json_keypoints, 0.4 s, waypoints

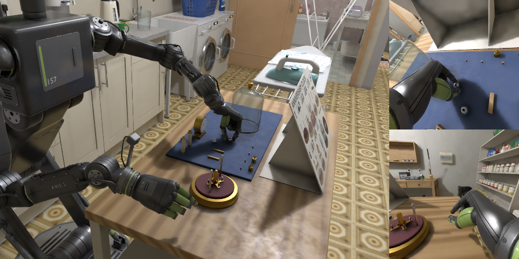R 590 -128 76, 58 50 -64, 82 -36 46, 0, tips 15 37 124, 16 57 126, 6 44 75, -10 40 66, -21 39 59. L 549 315 25, 9 -11 -99, -75 -67 1, 4, tips 15 -32 124, 16 -59 125, 6 -44 68, -10 -40 60, -21 -40 54. Base. Camera 814 -677 596, -34 81 -47, 91 41 6
{"right": {"points": [520.2, -187.8, 153.5, 581.4, -124.2, 71.6, 597.7, -131.3, 80.7], "thumb": [15.0, 36.8, 124.4], "index": [16.1, 56.5, 125.6], "middle": [6.1, 43.6, 74.8], "ring": [-9.8, 40.1, 66.4], "little": [-21.3, 39.3, 59.3]}, "left": {"points": [538.6, 327.9, 144.2, 540.4, 306.7, 25.5, 558.3, 322.6, 25.3], "thumb": [14.6, -32.4, 124.4], "index": [15.6, -59.1, 125.4], "middle": [6.3, -43.6, 68.2], "ring": [-9.8, -40.1, 60.0], "little": [-21.1, -40.4, 54.3]}, "base": [0.0, 0.0, 0.000]}

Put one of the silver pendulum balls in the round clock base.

{"right": {"points": [520.0, -188.0, 153.7, 581.0, -124.3, 71.7, 597.6, -131.5, 81.0], "thumb": [14.9, 36.9, 124.4], "index": [15.8, 56.7, 125.7], "middle": [6.1, 43.7, 74.9], "ring": [-9.8, 40.9, 66.0], "little": [-21.1, 39.3, 59.3]}, "left": {"points": [545.0, 307.9, 202.5, 546.8, 288.1, 83.8, 562.7, 300.2, 83.7], "thumb": [16.6, -45.4, 120.4], "index": [17.4, -47.9, 121.6], "middle": [6.3, -43.6, 65.0], "ring": [-9.8, -41.1, 57.3], "little": [-21.4, -41.5, 51.7]}, "base": [-0.1, 0.0, 0.000]}
